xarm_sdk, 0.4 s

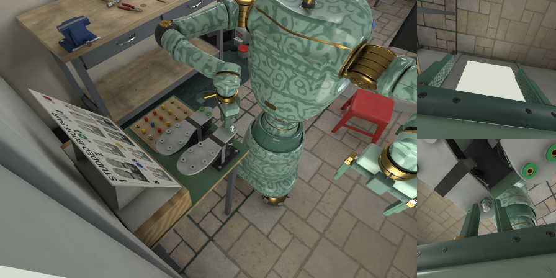R 392 -37 156, 0 1 -100, -41 -91 -1, 26. L 407 412 307, 0 0 -100, 0 100 0, 110. Base. Camera 804 332 830, -38 -43 -82, -73 69 -2
right.set_servo_cartesian([391.7, -36.8, 155.9, -179.7, 0.1, -24.3])
right.set_gripper_position(197)
left.set_servo_cartesian([406.6, 411.9, 306.9, 180.0, 0.0, -179.9])
left.set_gripper_position(850)
base.move(0.0, 0.0, 0.0)

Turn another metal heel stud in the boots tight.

right.set_servo_cartesian([392.0, -36.8, 154.1, -180.0, -0.3, 25.8])
